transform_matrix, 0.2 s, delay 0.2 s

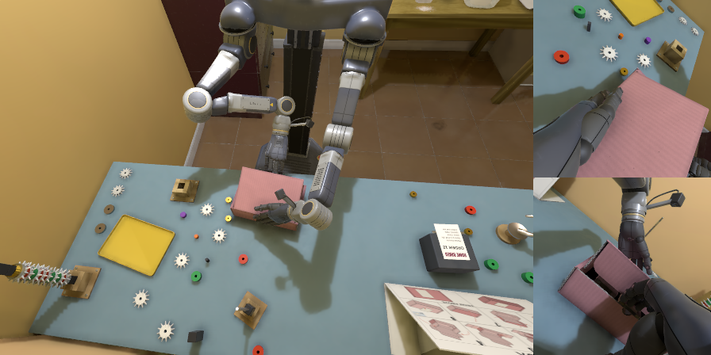R 420 6 839, 28 -2 -96, 96 6 28, 80, tips 15 0 124, 21 94 126, 4 95 126, -12 95 122, -28 95 107. L 546 16 856, -79 -31 -52, -60 57 56, 31, tips 56 -104 74, 27 -145 95, 4 -153 102, -18 -145 97, -40 -124 85. Base. Camera 893 115 1641, -46 -16 -87, -24 97 -6
right matrix: -0.049 0.958 0.283 0.420 0.998 0.056 -0.016 0.006 -0.032 0.282 -0.959 0.839; gripper: 0.080; thumb: 0.015 0.000 0.124; index: 0.021 0.094 0.126; middle: 0.004 0.095 0.126; ring: -0.012 0.095 0.122; little: -0.028 0.095 0.107
left matrix: -0.123 -0.595 -0.794 0.546 -0.758 0.573 -0.312 0.016 0.640 0.564 -0.522 0.856; gripper: 0.031; thumb: 0.056 -0.104 0.074; index: 0.027 -0.145 0.095; middle: 0.004 -0.153 0.102; ring: -0.018 -0.145 0.097; little: -0.040 -0.124 0.085
base: 0.000 0.000 0.000

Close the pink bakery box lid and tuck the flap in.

right matrix: -0.048 0.944 0.327 0.424 0.998 0.056 -0.015 0.006 -0.033 0.325 -0.945 0.838; gripper: 0.083; middle: 0.003 0.101 0.125; ring: -0.012 0.094 0.121; little: -0.027 0.095 0.106
left matrix: -0.126 -0.591 -0.797 0.544 -0.757 0.576 -0.308 0.017 0.641 0.565 -0.520 0.855; gripper: 0.028; index: 0.028 -0.139 0.102; ring: -0.018 -0.145 0.098; little: -0.041 -0.123 0.086
